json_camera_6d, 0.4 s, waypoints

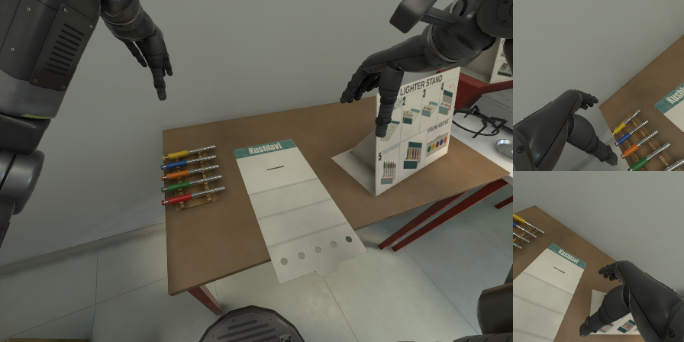R 205 -114 375, -3 66 75, -21 -74 64, 96, tips 15 -12 123, 21 106 124, 4 106 125, -13 107 122, -28 104 102. L -203 -197 426, -2 66 75, 21 73 -64, 96, tips 15 12 123, 21 -106 124, 4 -106 125, -13 -107 122, -28 -104 102. Base. Camera 490, 3 -66 -75
{"right": {"position": [0.205, -0.114, 0.375], "rotation": [-0.977, 0.140, -0.163, -0.212, -0.736, 0.642], "gripper": 0.096, "thumb": [0.015, -0.012, 0.123], "index": [0.021, 0.106, 0.124], "middle": [0.004, 0.106, 0.125], "ring": [-0.013, 0.107, 0.122], "little": [-0.028, 0.104, 0.102]}, "left": {"position": [-0.203, -0.197, 0.426], "rotation": [0.976, -0.145, 0.160, 0.215, 0.735, -0.643], "gripper": 0.096, "thumb": [0.015, 0.012, 0.123], "index": [0.021, -0.106, 0.124], "middle": [0.004, -0.106, 0.125], "ring": [-0.013, -0.107, 0.122], "little": [-0.028, -0.104, 0.102]}, "base": [0.000, 0.000, 0.000]}

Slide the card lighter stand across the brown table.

{"right": {"position": [0.214, -0.113, 0.377], "rotation": [-0.977, 0.134, -0.168, -0.212, -0.737, 0.641], "gripper": 0.096, "thumb": [0.015, -0.012, 0.123], "index": [0.021, 0.106, 0.124], "middle": [0.004, 0.106, 0.125], "ring": [-0.013, 0.107, 0.122], "little": [-0.028, 0.104, 0.102]}, "left": {"position": [-0.194, -0.199, 0.426], "rotation": [0.976, -0.138, 0.166, 0.213, 0.736, -0.643], "gripper": 0.096, "thumb": [0.015, 0.012, 0.123], "index": [0.021, -0.106, 0.124], "middle": [0.004, -0.106, 0.125], "ring": [-0.013, -0.107, 0.122], "little": [-0.028, -0.104, 0.102]}, "base": [-0.024, -0.079, -0.190]}
